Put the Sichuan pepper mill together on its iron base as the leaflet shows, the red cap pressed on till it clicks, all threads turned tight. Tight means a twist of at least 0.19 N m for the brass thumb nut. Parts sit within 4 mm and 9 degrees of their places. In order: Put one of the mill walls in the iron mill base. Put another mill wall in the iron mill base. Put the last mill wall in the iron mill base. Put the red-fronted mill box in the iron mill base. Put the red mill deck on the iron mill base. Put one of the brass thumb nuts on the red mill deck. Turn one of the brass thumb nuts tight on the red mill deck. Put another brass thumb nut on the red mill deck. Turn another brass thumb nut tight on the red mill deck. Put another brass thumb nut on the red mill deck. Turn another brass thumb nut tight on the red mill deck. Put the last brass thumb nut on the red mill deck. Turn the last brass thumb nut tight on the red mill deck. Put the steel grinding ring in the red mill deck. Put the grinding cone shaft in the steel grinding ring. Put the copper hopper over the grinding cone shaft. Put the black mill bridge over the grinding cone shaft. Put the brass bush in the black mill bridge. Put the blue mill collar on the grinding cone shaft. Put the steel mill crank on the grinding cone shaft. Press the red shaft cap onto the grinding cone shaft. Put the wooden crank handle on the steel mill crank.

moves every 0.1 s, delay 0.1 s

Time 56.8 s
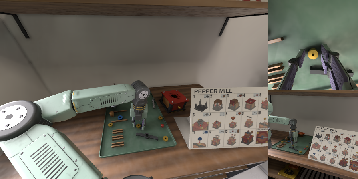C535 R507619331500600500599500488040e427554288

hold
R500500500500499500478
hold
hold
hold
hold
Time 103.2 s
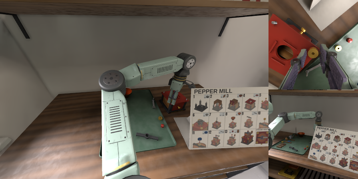C535 R562596361500600500449499414033e480549327

R500500500500444500500e499496498
R500499500501443500500e499502501
R500500500500443500500
R500501500500442500500e499502500
R500500500500443500500
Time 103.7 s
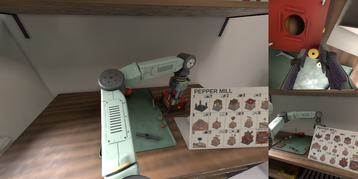C535 R562596361500600500550500414033e480547326

R500501500500443500500e499505502
R500499500500443500500
R501500500500442500500e500499500
R500499500500443500500e500500500
R500501500500443500500e500499499
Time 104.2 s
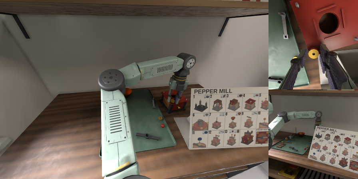C535 R562596361500600500600500503033e480548327

R500501500500443500500e500502501
R501500499500442500500
R501500500500446500485e501503502
R500499500500465500500
R500500500500490500500e500507503
